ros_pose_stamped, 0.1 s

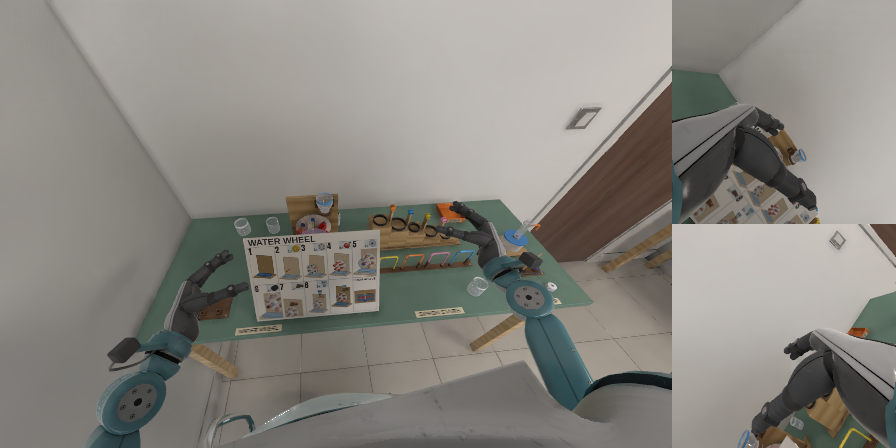R 415 -369 1181, 78 62 7, 63 -77 -9, 96, tips 15 -12 123, 21 106 124, 4 106 125. L 380 135 1172, 46 -88 9, -87 -43 22, 96, tips 15 12 123, 21 -106 124, 4 -106 125. Base. Head -12 47. Camera 97 -17 1566, 67 -15 -73, -21 -98 0
right_pose: {position: {x: 0.4155, y: -0.3693, z: 1.1807}, orientation: {x: -0.653, y: -0.195, z: -0.679, w: 0.273}}
right_gripper: {position: 0.0960}
right_thumb: {thumb_x: 0.0150, thumb_y: -0.0120, thumb_z: 0.1231}
right_index: {index_x: 0.0212, index_y: 0.1056, index_z: 0.1243}
right_middle: {middle_x: 0.0040, middle_y: 0.1063, middle_z: 0.1253}
left_pose: {position: {x: 0.3796, y: 0.1349, z: 1.1718}, orientation: {x: 0.612, y: -0.281, z: 0.585, w: 0.452}}
left_gripper: {position: 0.0960}
left_thumb: {thumb_x: 0.0151, thumb_y: 0.0119, thumb_z: 0.1231}
left_index: {index_x: 0.0212, index_y: -0.1056, index_z: 0.1243}
left_middle: {middle_x: 0.0041, middle_y: -0.1061, middle_z: 0.1253}
base: {forward: 0.0000, left: 0.0000, turn_left: 0.000}
head: {pan: -0.216, tilt: 0.814}

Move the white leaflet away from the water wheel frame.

right_pose: {position: {x: 0.4166, y: -0.3693, z: 1.1802}, orientation: {x: -0.653, y: -0.195, z: -0.679, w: 0.273}}
left_pose: {position: {x: 0.3805, y: 0.1349, z: 1.1714}, orientation: {x: 0.612, y: -0.281, z: 0.585, w: 0.452}}
base: {forward: 0.0477, left: 0.0279, turn_left: -0.053}
